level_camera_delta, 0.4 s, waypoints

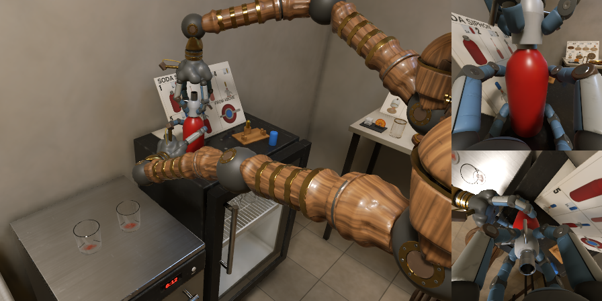R -88 506 1135, 0 100 2, 77 -1 64, 44, tips 0 -31 178, 31 0 178, 0 33 178, -32 0 178. L -90 633 1129, 47 0 88, 63 -71 -33, 114, tips 0 68 179, 67 0 179, 2 -65 179, -67 1 178. Base. Camera 724, 3 52 86, 100 -6 0

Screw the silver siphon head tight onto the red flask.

R500499500500528500501t500499500i501500500m500501500r499500500 L499501501500500500485t501492499i488507498m493510499r509492499 B500500500
